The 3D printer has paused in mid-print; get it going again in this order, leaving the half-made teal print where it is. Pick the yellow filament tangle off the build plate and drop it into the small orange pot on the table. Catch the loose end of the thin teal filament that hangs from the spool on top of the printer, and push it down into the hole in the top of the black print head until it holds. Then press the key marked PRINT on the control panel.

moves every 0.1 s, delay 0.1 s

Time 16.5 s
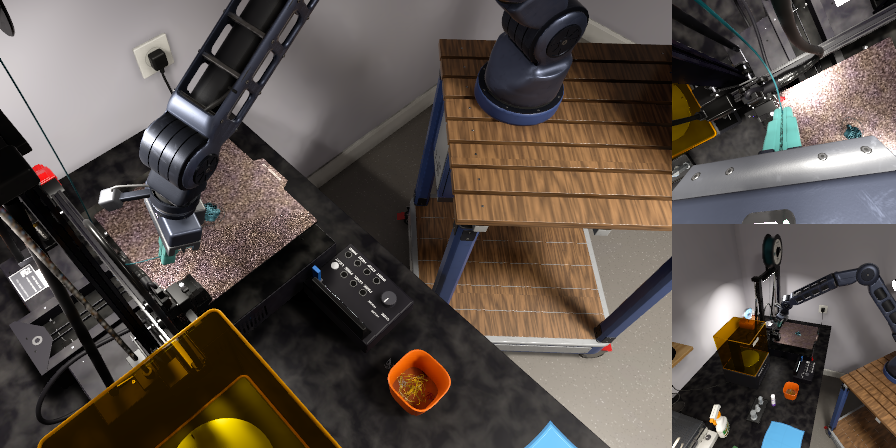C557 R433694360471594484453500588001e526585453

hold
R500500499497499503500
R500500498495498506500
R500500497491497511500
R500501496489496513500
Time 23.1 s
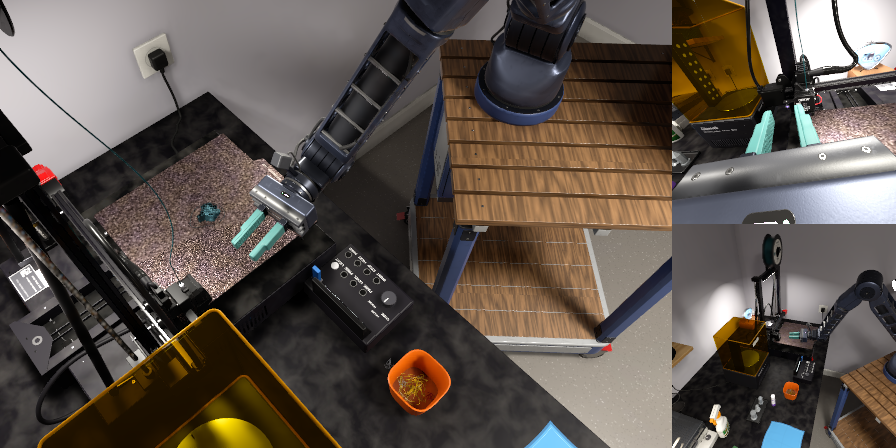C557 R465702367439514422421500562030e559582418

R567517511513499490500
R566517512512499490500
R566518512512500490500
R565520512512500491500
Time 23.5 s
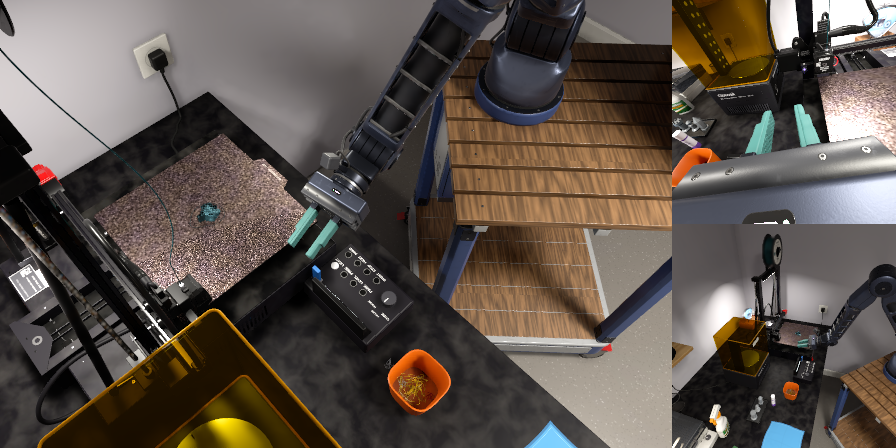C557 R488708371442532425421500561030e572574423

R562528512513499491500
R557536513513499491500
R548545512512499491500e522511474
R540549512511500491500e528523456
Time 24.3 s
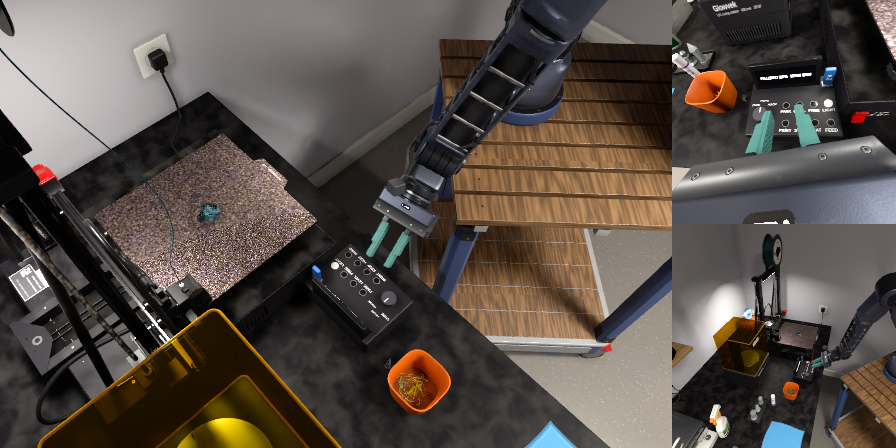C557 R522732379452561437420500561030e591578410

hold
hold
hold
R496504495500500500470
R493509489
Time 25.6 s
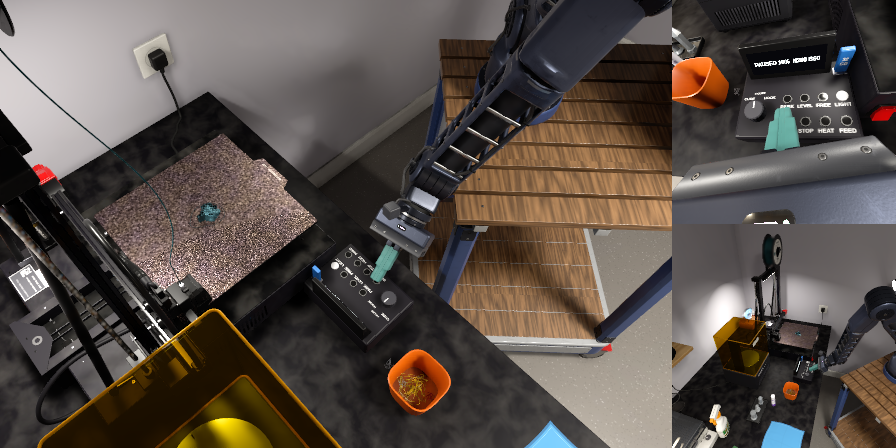C557 R521743374453563438420500561000e590589398

R500507500
hold
R500498500
R501491501
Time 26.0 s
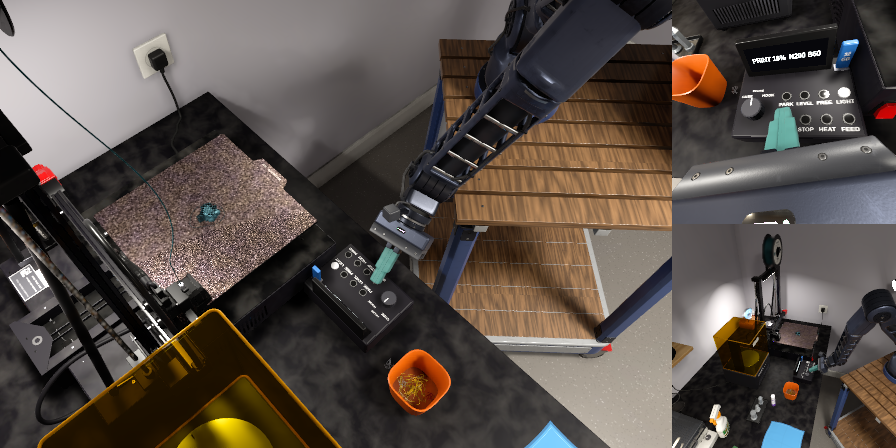C557 R521745374453562438420500561000e590591396

R502483503
R503480505
R503484504
hold
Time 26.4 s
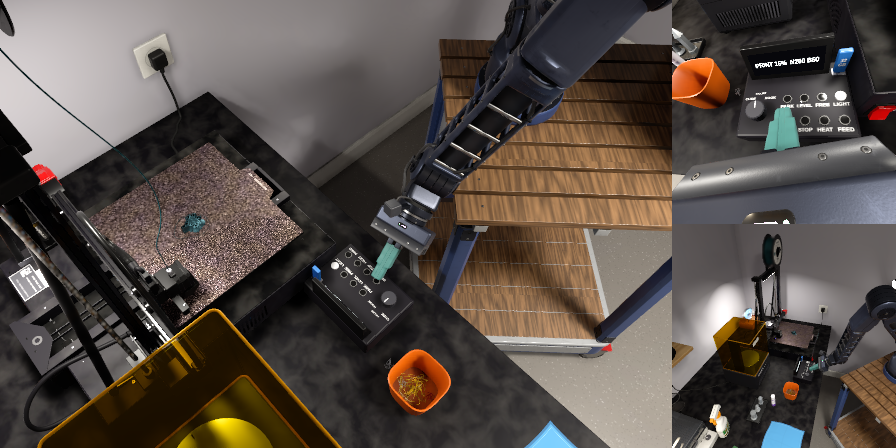C557 R521740375453563438420500561000e591586401

hold
hold
hold
hold
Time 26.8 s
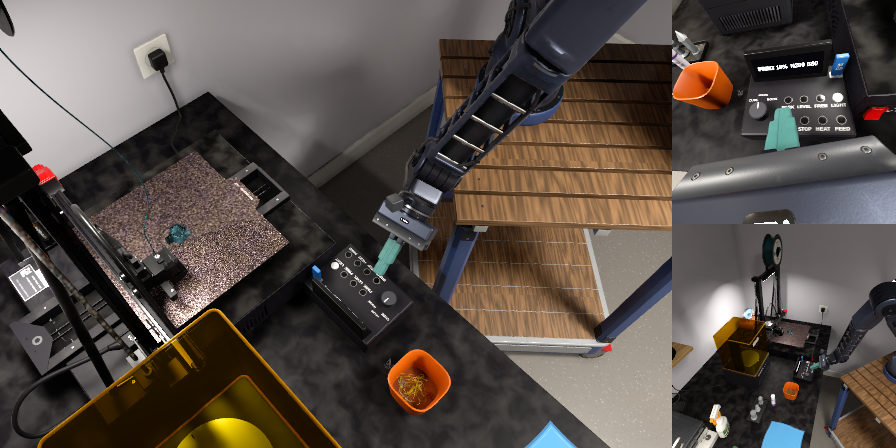C557 R522738376453563438420500561000e592584403

hold
hold
hold
R506487508500500500540
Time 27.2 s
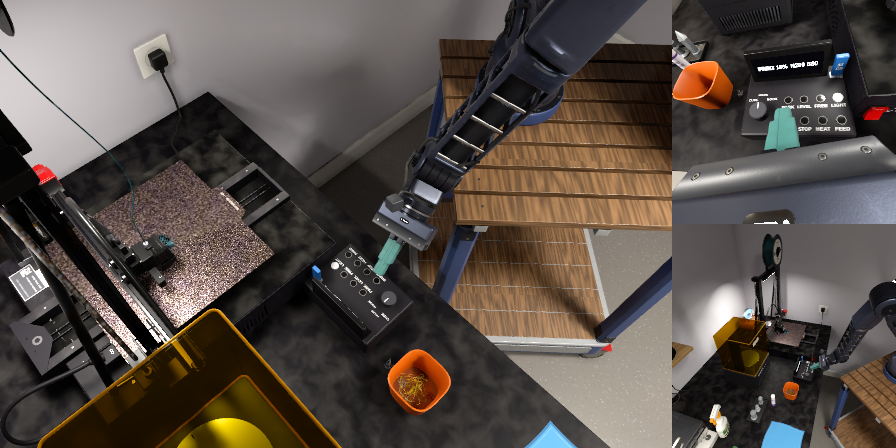C557 R522738376453563438420500561000e592584403

R511475515500500500540
R511472516500500500540
R506483509500499500540
R502494503500500500540
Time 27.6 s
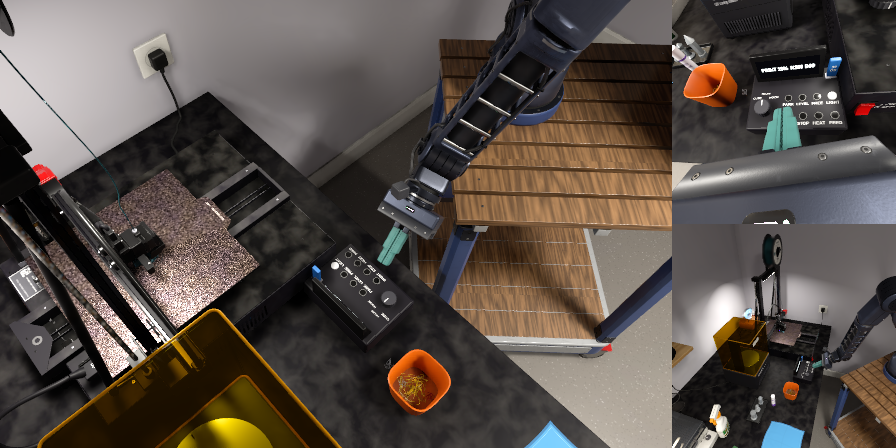C557 R525732379453563438420500561012e594577410

R500499500500500500540
R500500499500500500528
hold
hold
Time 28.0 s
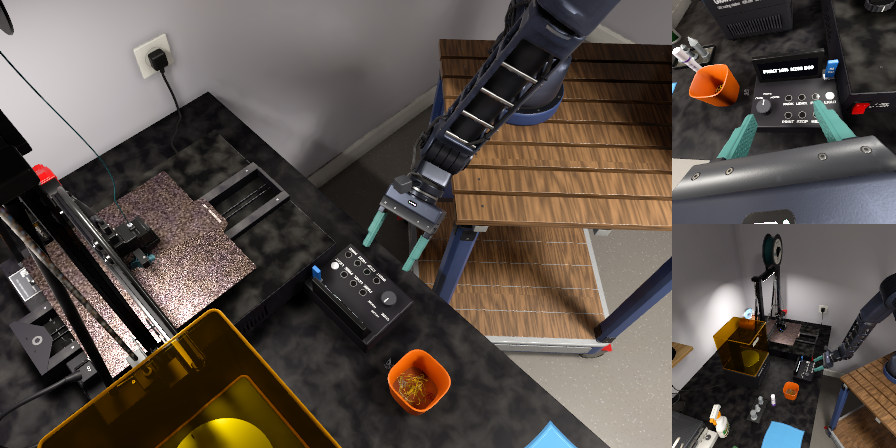C557 R525731380453563438420500560080e595576412

hold
hold
hold
hold
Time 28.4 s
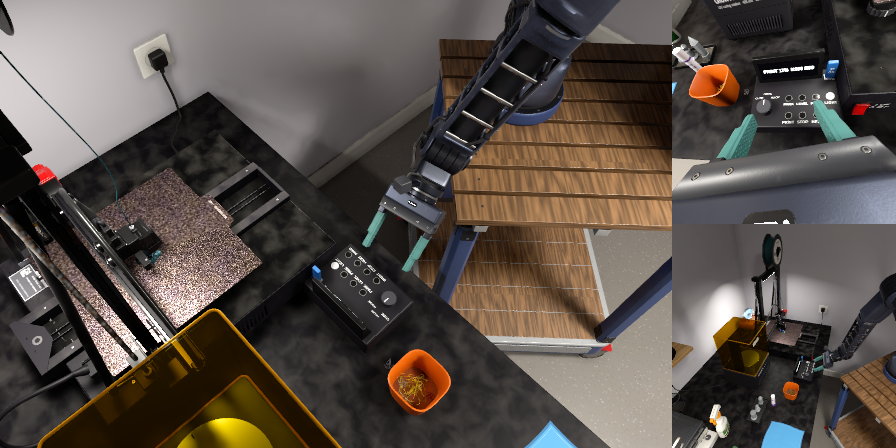C557 R525731380453563438420500560080e595576412

hold
hold
hold
hold
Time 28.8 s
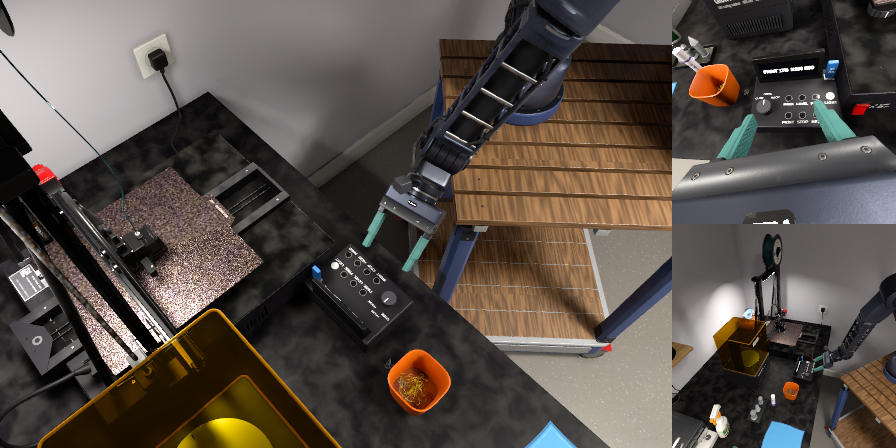C557 R525731380453563438420500560080e595576412

hold
hold
hold
hold
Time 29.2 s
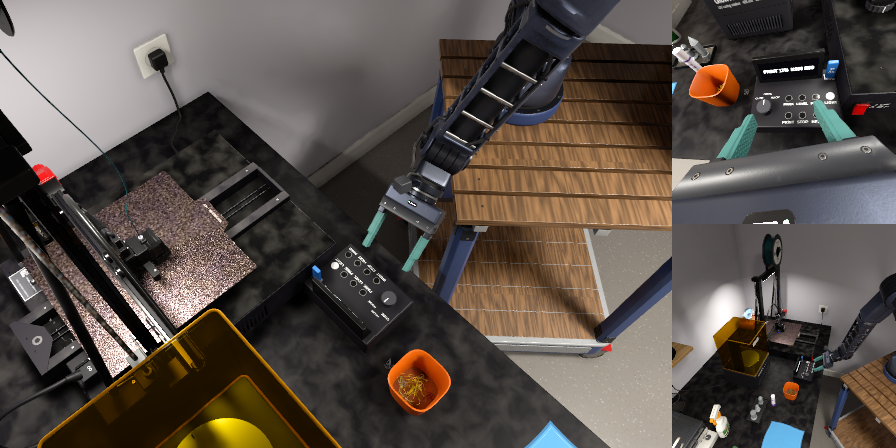C557 R525731380453563438420500560080e595576412

hold
hold
hold
hold
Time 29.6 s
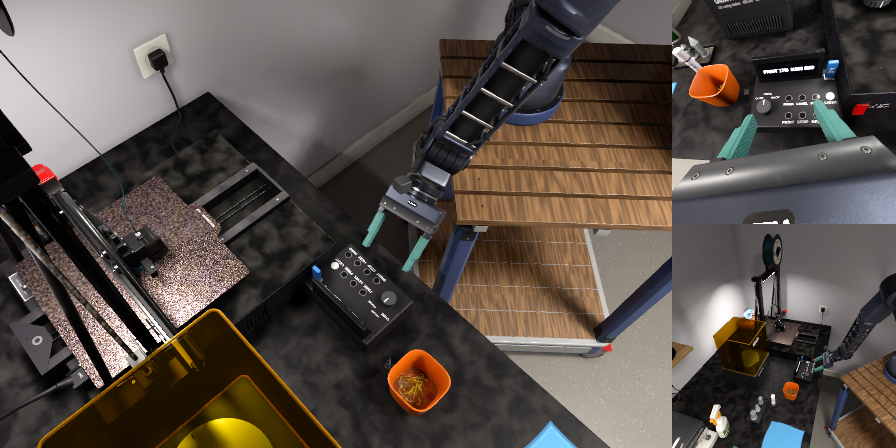C557 R525731380453563438420500560080e595576412

hold
hold
hold
hold
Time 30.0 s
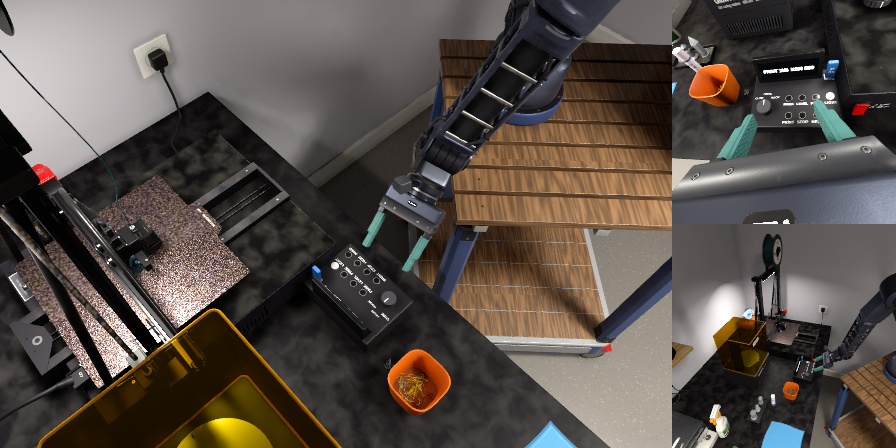C557 R525731380453563438420500560080e595576412

hold
hold
hold
hold
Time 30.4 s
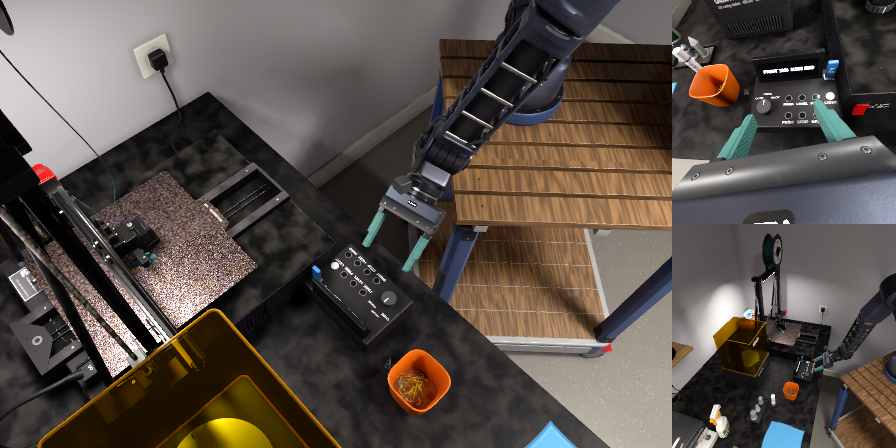C557 R525731380453563438420500560080e595576412

hold
hold
hold
hold
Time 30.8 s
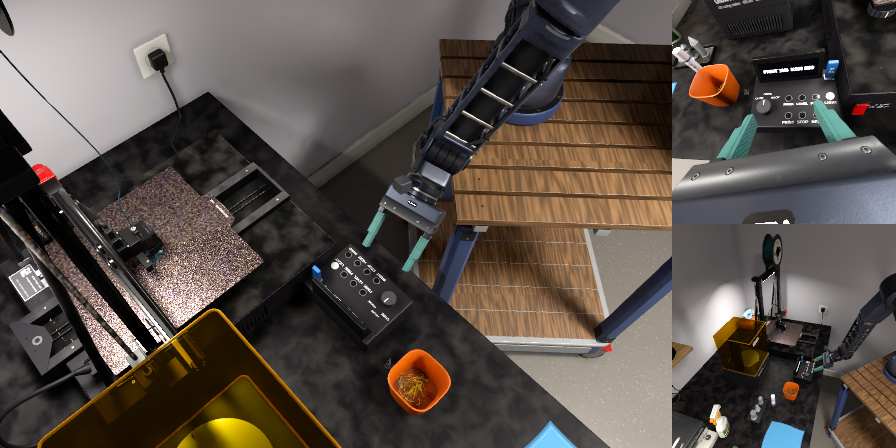C557 R525731380453563438420500560080e595576412

hold
hold
hold
hold
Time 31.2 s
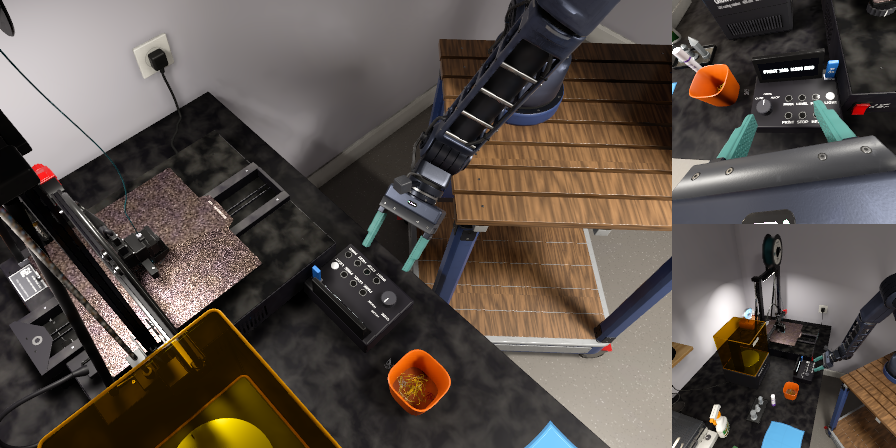C557 R525731380453563438420500560080e595576412

hold
hold
hold
hold
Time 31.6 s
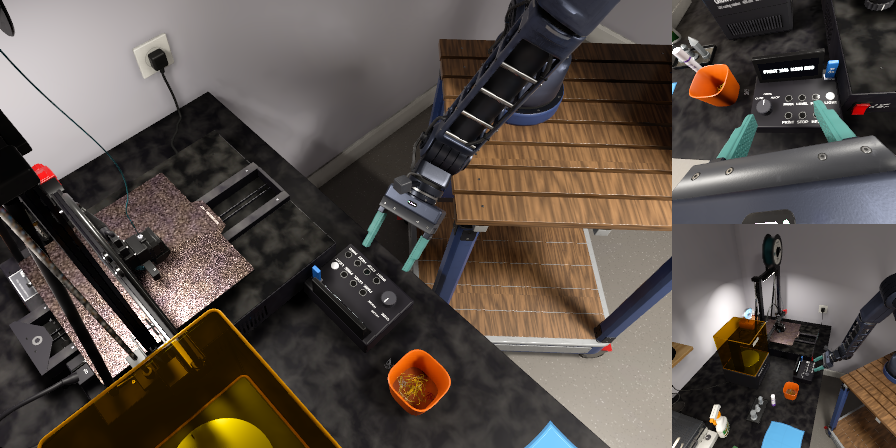C557 R525731380453563438420500560080e595576412

hold
hold
hold
hold
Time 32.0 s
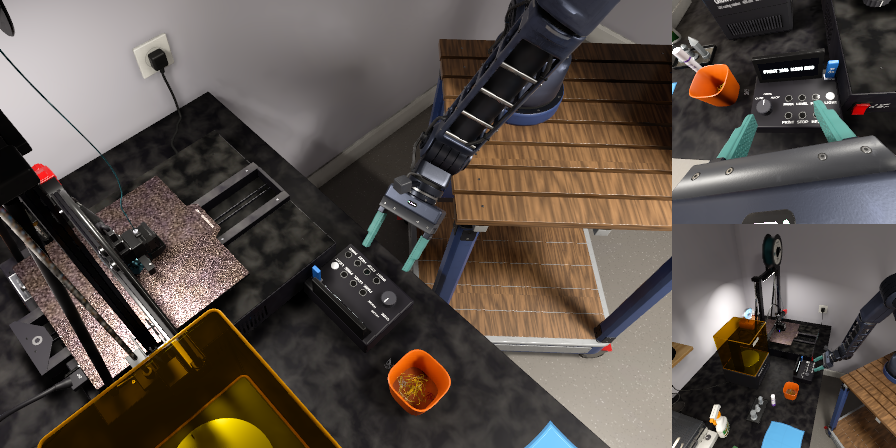C557 R525731380453563438420500560080e595576412

hold
hold
hold
hold
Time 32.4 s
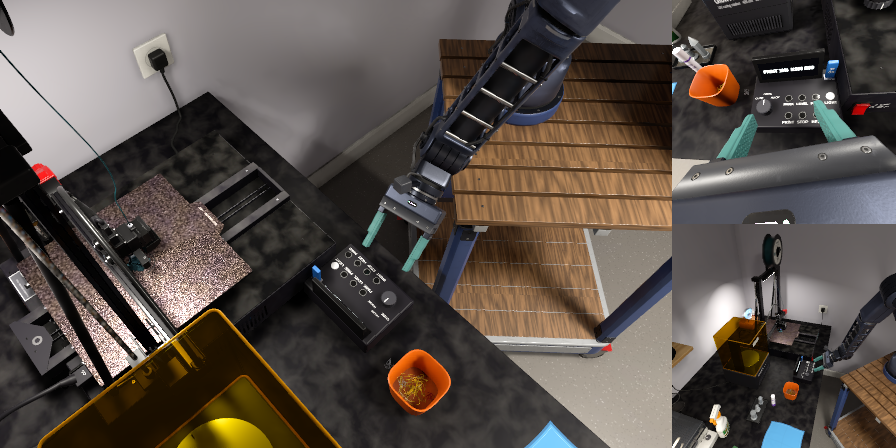C557 R525731380453563438420500560080e595576412

hold
hold
R500484499
R499469499
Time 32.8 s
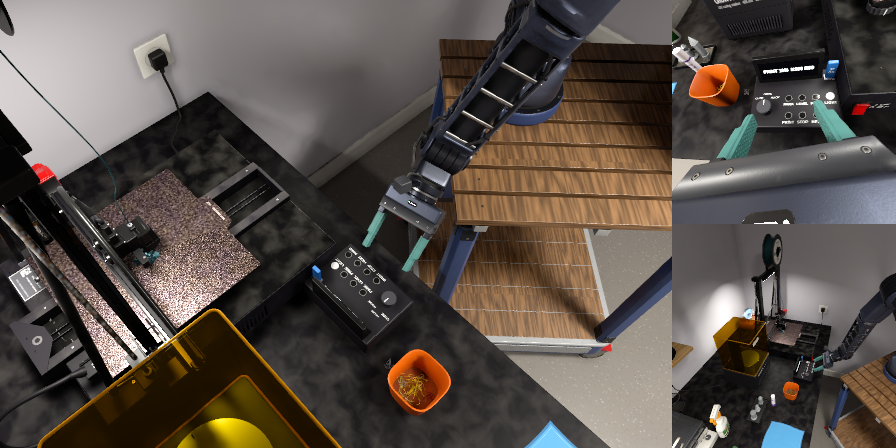C557 R525731380453563438420500560080e595576412

R499460499
R500465500
R500477500
hold
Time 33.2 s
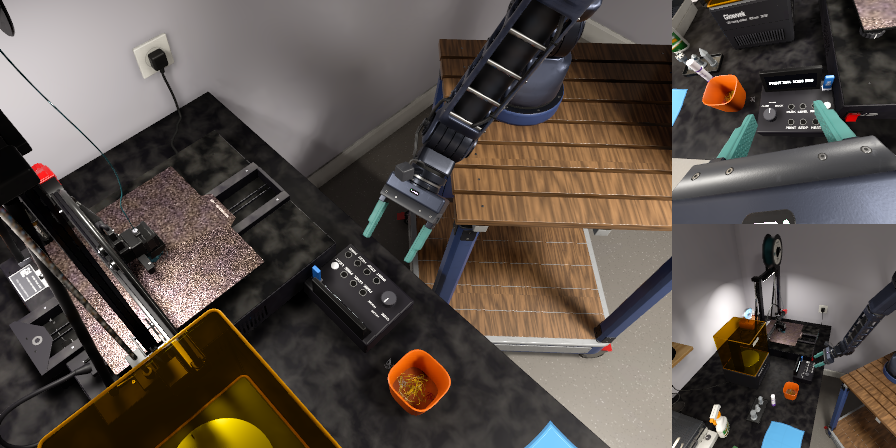C557 R525720380453563438420500560080e598566425

hold
hold
hold
hold
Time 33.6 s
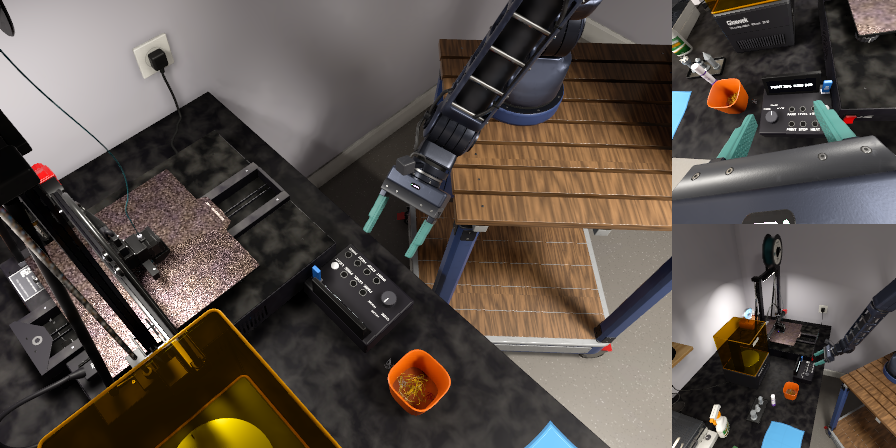C557 R525717380453563438420500560080e599564429

hold
hold
hold
hold
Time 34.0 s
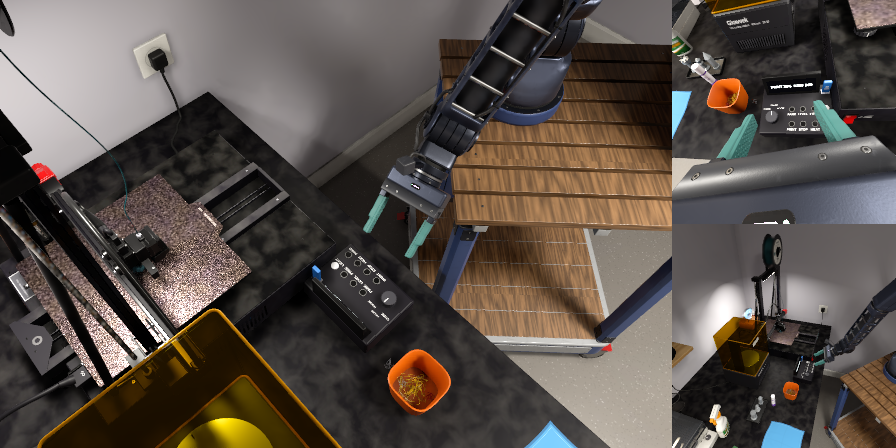C557 R525717380453563438420500560080e599564429

hold
hold
hold
hold
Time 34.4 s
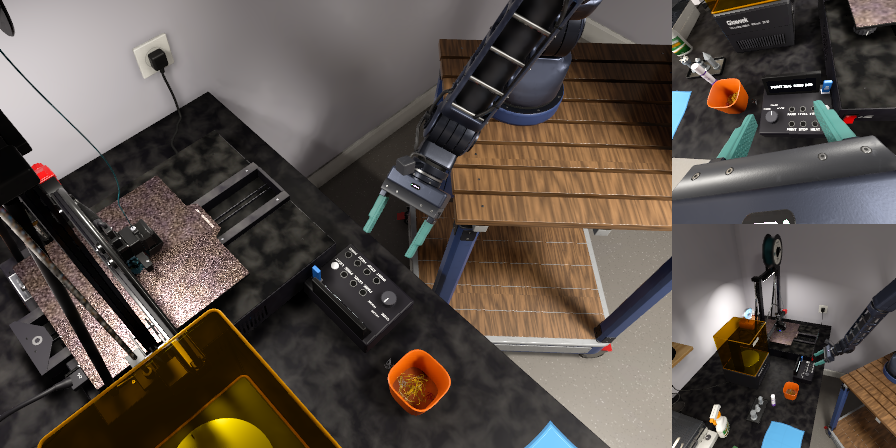C557 R525717380453563438420500560080e599564429

hold
hold
hold
hold
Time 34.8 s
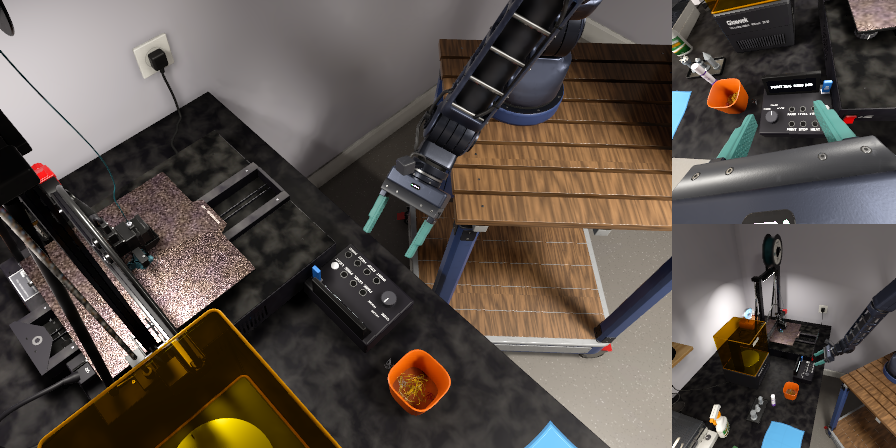C557 R525717380453563438420500560080e599564429

hold
hold
hold
hold
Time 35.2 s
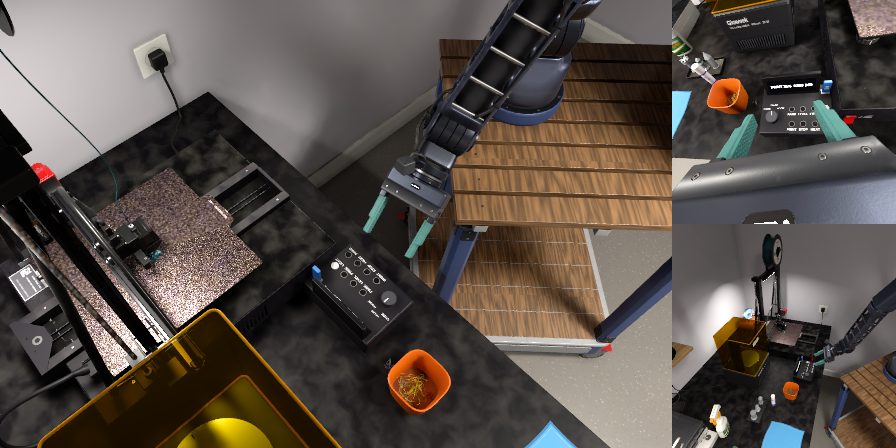C557 R525717380453563438420500560080e599564429

hold
hold
hold
hold
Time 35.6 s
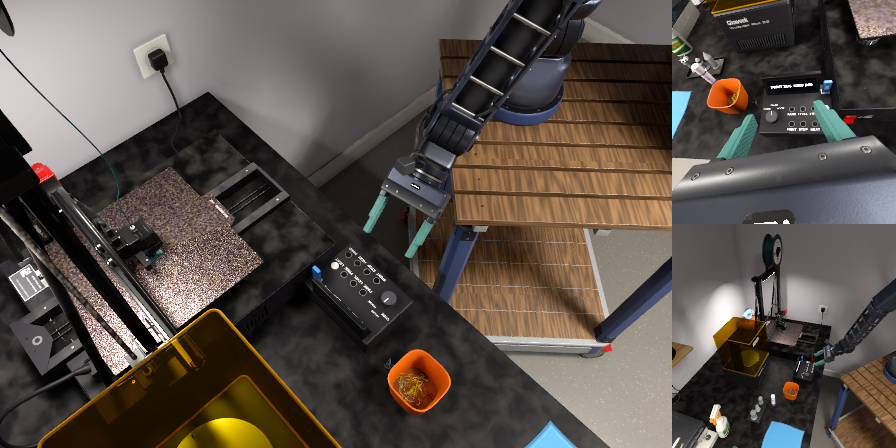C557 R525717380453563438420500560080e599564429

done
